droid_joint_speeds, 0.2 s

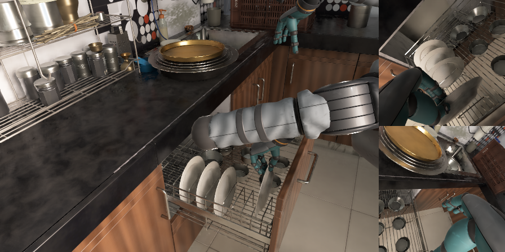R joints 111 11 -85 75 -106 88 -115, 529 23 1025, 0 0 -100, 100 0 0, 96, tips 15 -12 123, 21 106 124, 4 106 125, -13 107 122, -28 104 102. L joints 56 55 -93 137 32 -98 121, 306 175 710, -15 -11 -98, -78 -60 19, 0, tips 15 -37 123, 19 -51 125, 5 -49 123, -12 -46 120, -28 -49 109. Torso joints 618. Camera -300 543 1318, 82 -17 -54, -24 -97 -6

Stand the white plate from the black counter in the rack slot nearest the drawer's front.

[0.00, 0.00, 0.00, 0.00, 0.00, 0.00, 0.00, 0.00, 0.000, 0.000, 0.000, 0.000, 0.000, 0.000, 0.000, 0.000, 0.000, 0.000, 0.000, 0.000, 0.000, 0.000, 0.000, -0.27, -0.06, -0.09, -0.39, -0.21, 0.39, 0.00, 1.00, 0.000, 0.000, 0.000, 0.000, 0.000, 0.000, 0.000, 0.000, 0.000, 0.002, -0.005, 0.003, 0.000, 0.000, 0.000, 0.000]
